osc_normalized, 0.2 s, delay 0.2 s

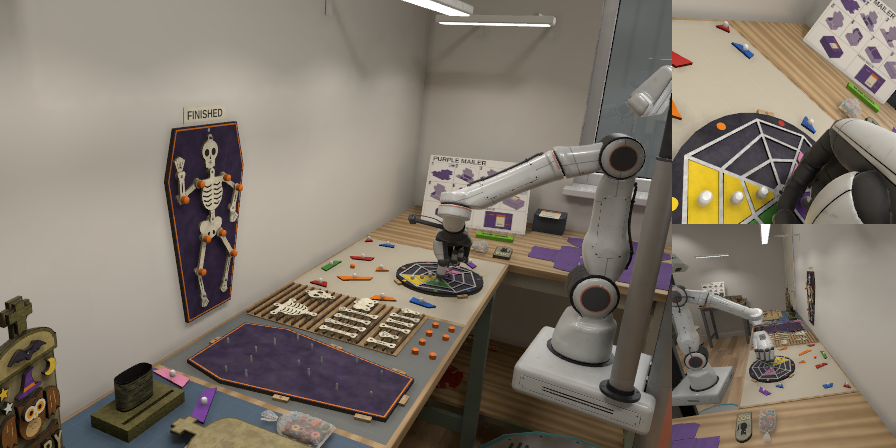R 478 7 21, 1 0 -100, 33 -94 0, 0, tips 24 57 153, 27 74 155, 9 63 93, -14 59 82, -31 58 75. Base. Camera -127 1537 641, 52 -81 -28, -83 -56 5

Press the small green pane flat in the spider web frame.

[0.006, -0.072, 0.038, 0.000, 0.000, 0.000, 1.00, 0.000, 0.000, 0.000, 0.000, 0.000, 0.000, 0.000, 0.000, 0.000, -0.003, 0.003, -0.006, 0.000, 0.000, 0.000, 0.000, 0.000, 0.000]
